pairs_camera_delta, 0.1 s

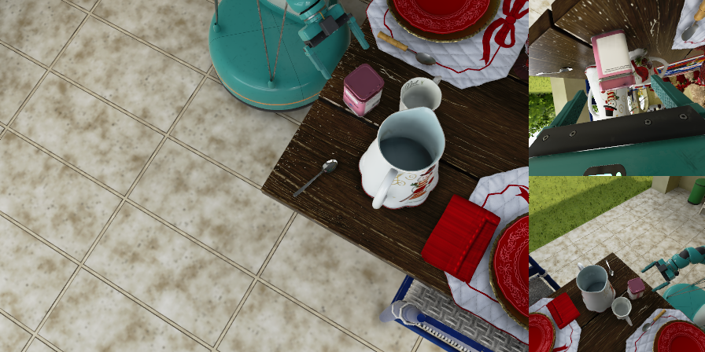R 196 -283 1489, 58 77 28, 77 -62 10, 110. Camera 1488, -9 -28 -96

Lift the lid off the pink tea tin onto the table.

position x=+10 y=+15 z=+11 rotation rx=-1.1 ry=+0.6 rz=+0.0
